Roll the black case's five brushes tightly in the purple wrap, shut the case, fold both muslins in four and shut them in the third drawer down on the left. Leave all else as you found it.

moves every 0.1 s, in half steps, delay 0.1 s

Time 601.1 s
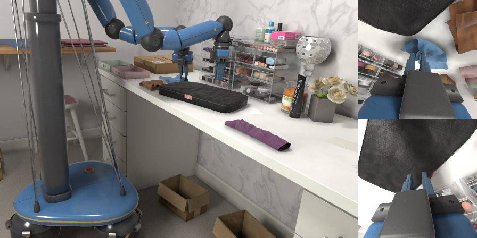C519 R549572601500600499489501599026e476530575 L512580655512591541404501527017e426527644

L501506503
L501514506
L502516508
L503516507
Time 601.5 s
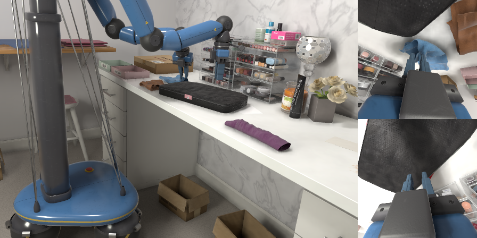C519 R549572601500600499489501599026e476530575 L513582656512591541404501527017e426527645

L503516507499500502500
L503514507
L502516508
L502514508502500501500
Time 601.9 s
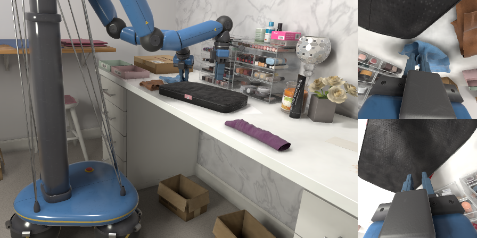C519 R549572601500600499489501599026e476530575 L513586657511591540404500527017e428526645

L502508504
L500502500
hold
L498498499500500500495
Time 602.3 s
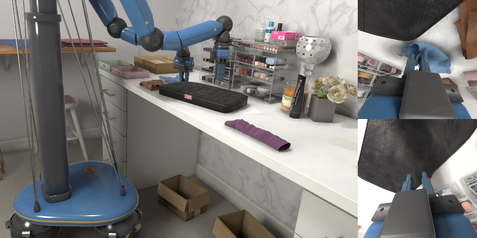C519 R549572601500600499489501599026e476530575 L513587658511591541404499527017e428526645

L500498500
L500500500
L500500500500500500497
hold
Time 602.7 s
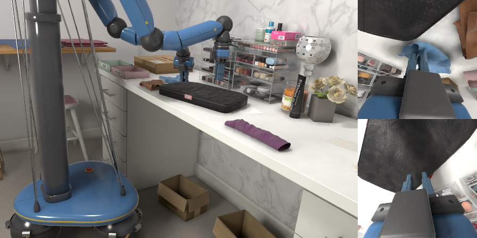C519 R549572601500600499489501599026e476530575 L513587658511591541404499527008e428526645

L500500500500500500497
hold
hold
hold
L500498500500500500497
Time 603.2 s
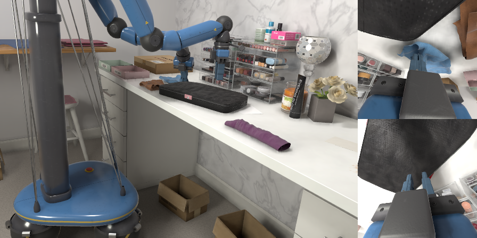C519 R549572601500600499489501599026e476530575 L514587658511591541404499527002e428525645

hold
hold
L500500500500500500505
hold
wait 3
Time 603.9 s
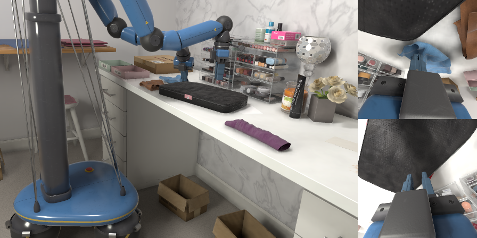C519 R549572601500600499489501599026e476530575 L514587658511591541404499527002e428525645

hold
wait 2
R496500510 L492490505491492499500
R493500519500498500500 L486482508481484500500
R490500520 L482480510478482501500
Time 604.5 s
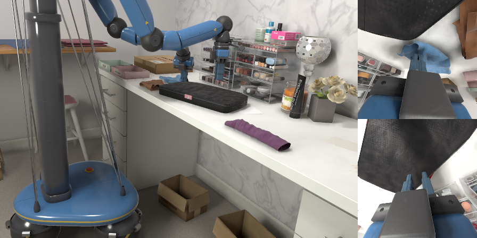C519 R549572601500600499489501599026e475530575 L513586658510592539403500525002e428526646

R490498520 L482480510478482501500
R492500521 L483480508478480501500
R492500521502500501500 L485480509481480500500
R490500520 L485480509481482500500
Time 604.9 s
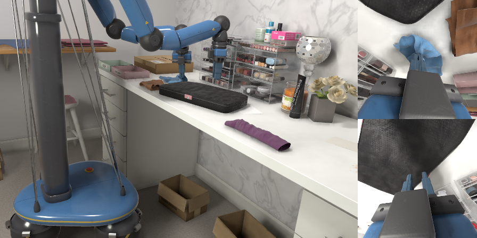C519 R547572606500600499488501599026e475530576 L509582661506597524401503510002e426527650

R489500521 L485480509480482502500
R486500529500498500500 L484486511482484498500
R484502537 L483492513485488493500
R482502540501498498500 L480496513485490493500
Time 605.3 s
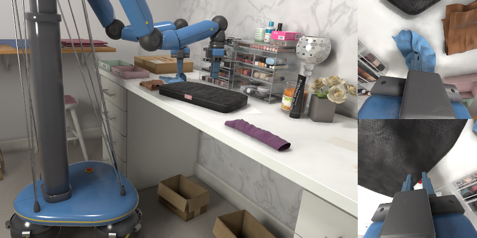C519 R545572611500600500488500599026e474530578 L506578663504599510400504496002e424528654

R482502540501496498500 L482496514487488494500
R483502539 L483494513488488493500
R483502539500498500500 L483494513488490493500
R482502540 L483494515485488493500
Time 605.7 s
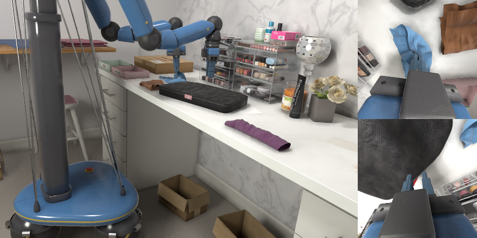C519 R541573620501600500486500599026e473530581 L502577666509600501401509487002e418531657

R482502540502496501500 L482494514485488493500
R482502540 L482494514487490494500
R482500540500498500500 L483494513487490494500
R480502539500498500500 L484494514488488493500
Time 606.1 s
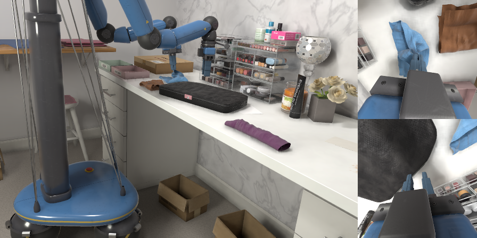C519 R537574629500600501484500599026e472529584 L498576669515599491403512478002e412533659

R481502538500496500500 L483494515488488493500
R483502539 L482494514485488493500
R482502540500498500500 L483494513485488493500
R482502540500498500500 L484494514488488493500
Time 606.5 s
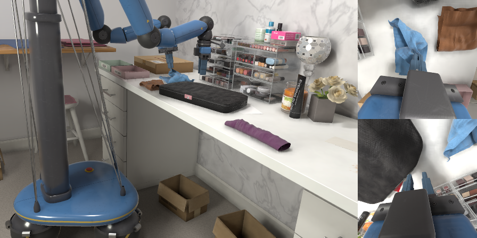C519 R533574638500600500482500598026e471528588 L494574672521596483407515467002e407535660

R484500537500496500500 L484494514488490493500
R489500521 L490496508
hold
R500500500
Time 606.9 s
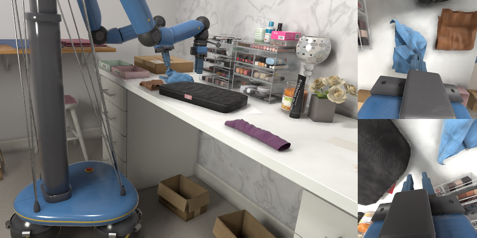C519 R529575645500600500480500598026e471527592 L491573675527593477410516460002e402536661

hold
hold
hold
R495500516500494500496
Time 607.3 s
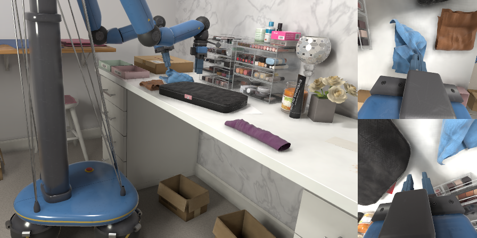C519 R529575645500600500480500598026e471527592 L491573675527593477410516460002e402536661

R489502529500488500500
R489504533500486500500
R489504533502486501500
R489504533502486501500
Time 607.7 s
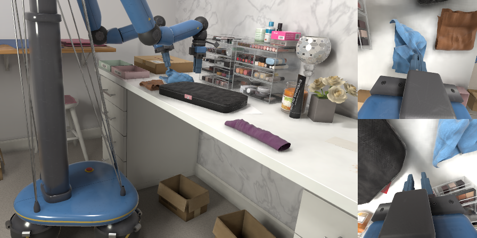C519 R528575651500600500473500596022e471526595 L491573675527593477410516460002e402536661

R489502533500486500500
R486502534500486500500
R487502532500486500500
R489502533500486500500
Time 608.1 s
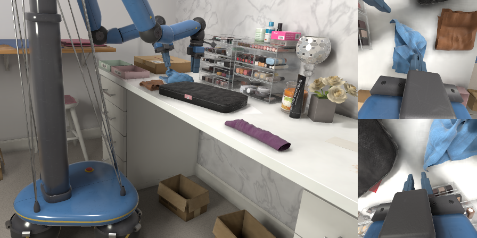C519 R525576658500600500462500593022e472524599 L491573675527593477410516460002e402536661

R490504531500488500500
R493512519500492500500
R497518505
R498520499
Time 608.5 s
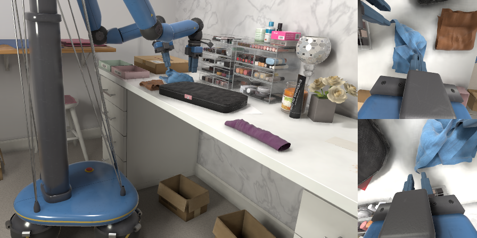C519 R523578664500600500454500589022e472522603 L491573675527593477410516460002e402536661

R498520499
R500520500
R500522500
R500522500
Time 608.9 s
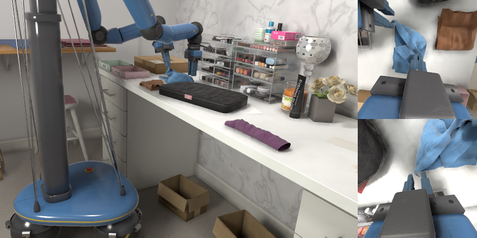C519 R523582664500600500454500589022e472522603 L491573675527593477410516460002e402536661

R500520500
R500520500
R500518500
R500510500
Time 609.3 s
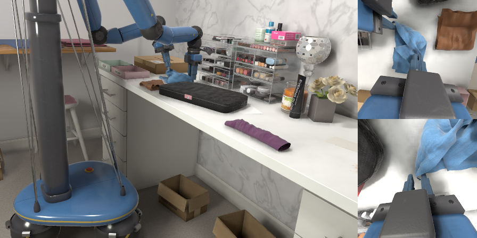C519 R523587664500600500454500589022e472521603 L491573675527593477410516460002e402536661

hold
hold
R500500500500500500495
hold
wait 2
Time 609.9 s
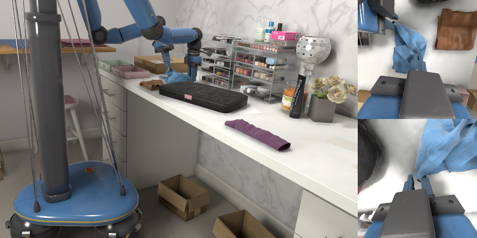C519 R523589664500600500454500589022e472521603 L491573675527593477410516460002e402536661

R500498500500500500495
R500498500500500500495
R500500500500500500495
R500500500500500500497
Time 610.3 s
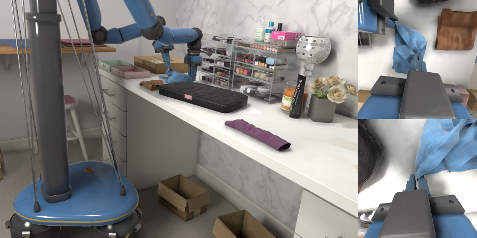C519 R523589664500600500454500589009e472521603 L491573675527593477410516460002e402536661

R500498500501500498497
hold
R498500499500500500497
hold
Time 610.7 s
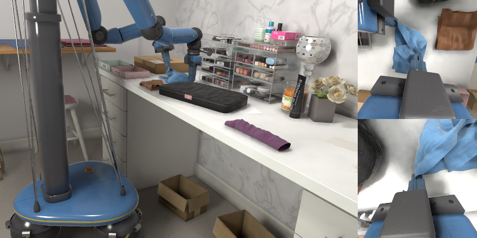C519 R523589664500600500454500589002e472522603 L491573675527593477410516460002e402536661

hold
R500500500500500500505
hold
hold
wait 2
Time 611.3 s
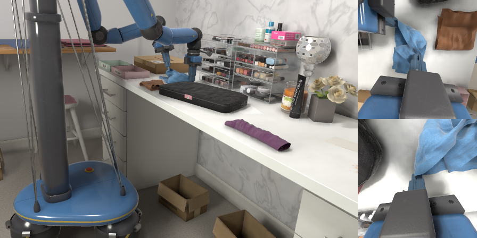C519 R523589664500600500454500589002e472521603 L491573675527593477410516460002e402536661

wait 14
R499488497503514499500 L497494508498500499500
R499478494504528498500 L497488517497500498500
R497474493504532498500 L496488518
R497474493504532498500 L496488518498500499500
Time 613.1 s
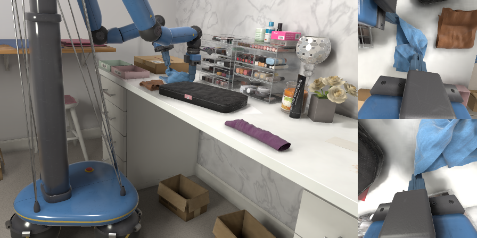C519 R523586664501600502467498594002e471523601 L491572677528593475410516460002e402536661

R495476492502532497500 L496488518497500498500
R497474493502532497500 L498488518
R496474495504532498500 L497488519498502499500
R499474494504534498500 L496488518498502499500
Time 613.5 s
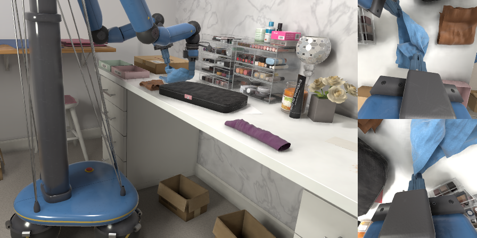C519 R522580662504600504491496600002e469525599 L490570681529592474410517460002e403536663

R499474494504532498500 L496488518497500498500
R497474493504532498500 L498486518
R494472494505530496500 L499482516500498496500
R496466495509526494500 L499476516501496494500
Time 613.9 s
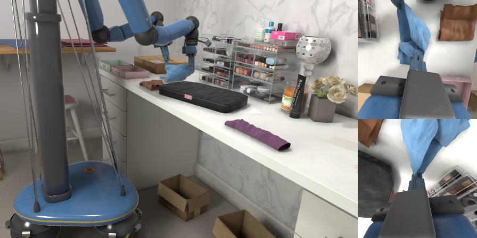C519 R521574661508600506516493598002e467527597 L489567685530591472410517460002e404535665

R493464496510526495500 L498474515501496491500
R492466495510526495500 L499474513501494491500
R493464496510524495500 L499474513501494494500
R496464495510524495500 L500474514501494494500
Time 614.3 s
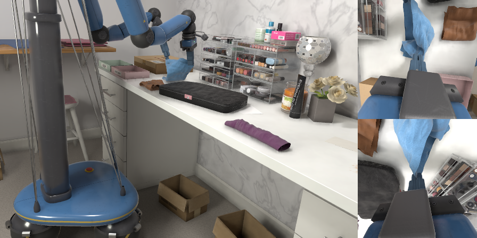C519 R520566660514598512535484592002e464529593 L489561689537589474413523457002e403536665

R496464495509526494500 L499474516503494492500
R493466496510526492500 L499474516503496492500
R493466496511526493500 L500472514501496491500
R494464494510526495500 L500472514501494491500
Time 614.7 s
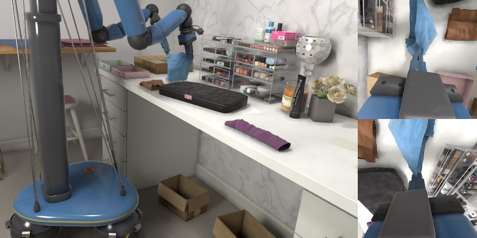C519 R519559659522596516551475582002e461531591 L489555692543587477416529454002e402536666

R494464494510526495500 L498474515503494492500
R494464494510524495500 L498472515503494492500
R495460497509518494500 L500466512503496492500
R496456500510514492500 L501460510505500492500
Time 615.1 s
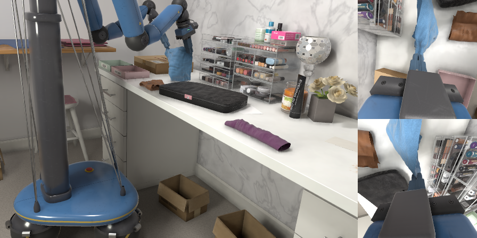C519 R518550658529594519564466569002e459532590 L489549695549585480420535451002e401536667

R496456500511514493500 L501458510506500490500
R497456498511512493500 L498458511506500490500
R497454498511512493500 L498458511506500490500
R494456499511512493500 L499456509506500490500
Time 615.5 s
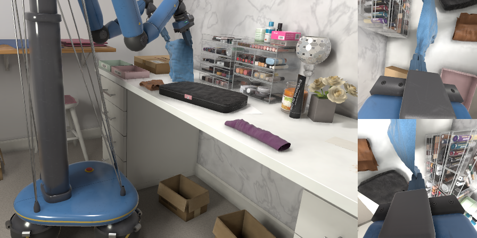C519 R517540657537590523568457559002e458533590 L488540698555582484423543453002e402536668

R494456499511512493500 L499456509506500490500
R496456500510512495500 L499458509506500490500
R497454498510512495500 L501458510506500490500
R497458498511510493500 L501460510505500492500
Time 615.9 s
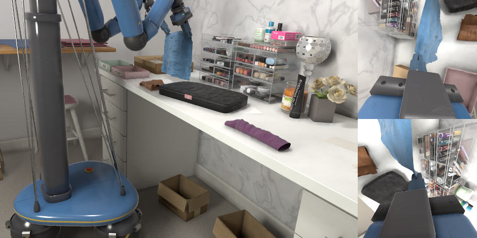C519 R516530657543586527571449549002e457532591 L488530700562578488427551455002e403535669

R498474499 L499476506503500495500
R498492499501502498500 L499492502
R500498500500502500500
hold
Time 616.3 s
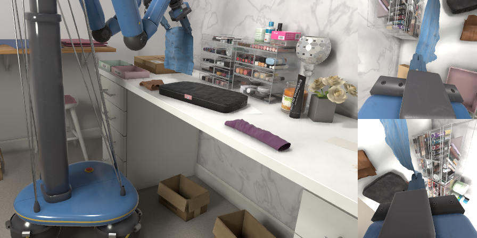C519 R515526657547584529571445544002e457532591 L488526701564576489428554456002e404535670

hold
R501500498 L499500502
R502500497 L498500503
R501500494 L497498505
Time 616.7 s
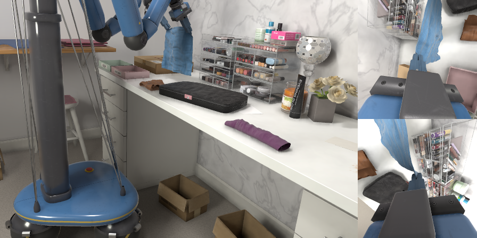C519 R515526657547584529572445543002e457532592 L488526701564576489428554456002e404535670

R501498494 L497498505500500500500
hold
hold
hold
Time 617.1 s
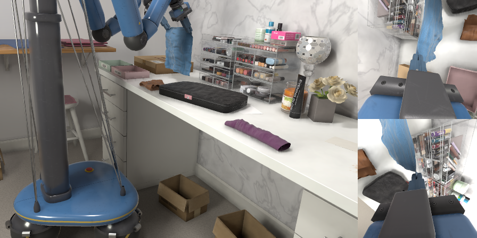C519 R516526656547584529572445543002e457532591 L488526702564576489428554456002e404534671

hold
hold
hold
hold
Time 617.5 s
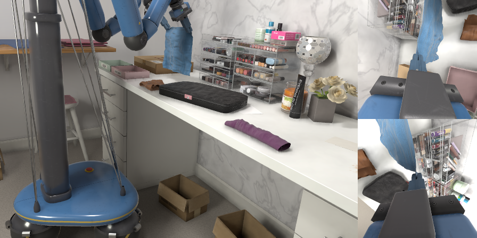C519 R516526656547584529572445543002e457532591 L488526702564576489428554456002e404534671

hold
hold
hold
hold
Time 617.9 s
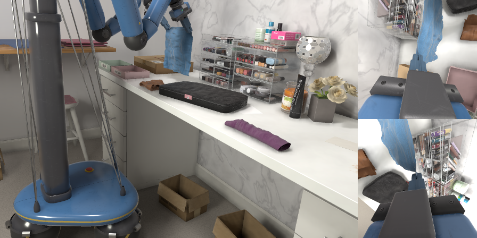C519 R516526656547584529572445543002e457532591 L488526702564576489428554456002e404534671

hold
hold
R493506493501500498500 L490506496501500498500
R484512488502500497500 L482510491502500497500
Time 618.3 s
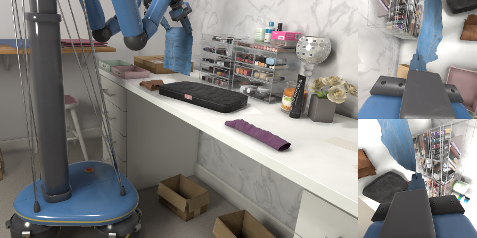C519 R515526656547584529571445543002e457532591 L488526701564576489428554456002e404534671

R481512486503500495500 L478512486505498496500
R481510486503500495500 L478512486505498496500
R481512486501500494500 L480514487503500495500
R480514487501500494500 L479514489503500495500
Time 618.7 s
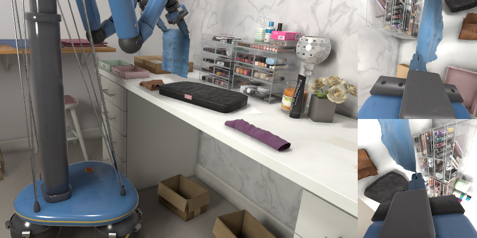C519 R511529653549581531570442542002e453535586 L484529698567574491430558457002e398537666

R481514488502500497500 L480514490505500496500
R482514487502500497500 L481512488505500496500
R481514486503500495500 L480512487503500495500
R480512487503500495500 L480512487503498495500
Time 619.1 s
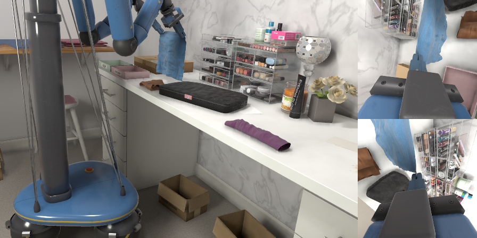C519 R507532651552579532568439541002e448537579 L479532696569572493432561459002e391538661

R480512487503500495500 L480514487503498495500
R482514487 L481514488505500496500
R488518490 L488518493502500501500
R495522497499500502500 L495524497498500503500
